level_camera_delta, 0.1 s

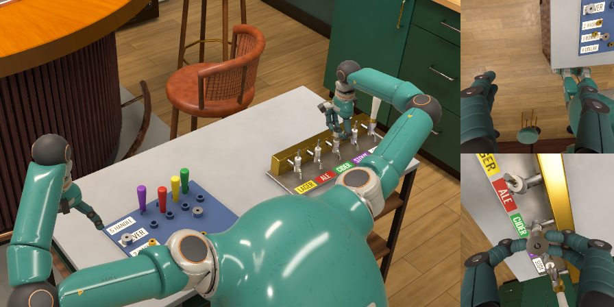R 388 1216 1655, 0 100 4, -35 -3 94, 23, tips 0 -22 130, 12 19 130, -12 19 130. L -322 1028 992, 1 100 0, 87 -1 50, 126, tips 0 75 145, 12 -74 147, -12 -74 147. Base. Camera 1335, 2 62 78, 100 -4 0

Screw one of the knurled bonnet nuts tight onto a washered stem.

R500516500500500500485t500508497i500491496m500491496 B500500500
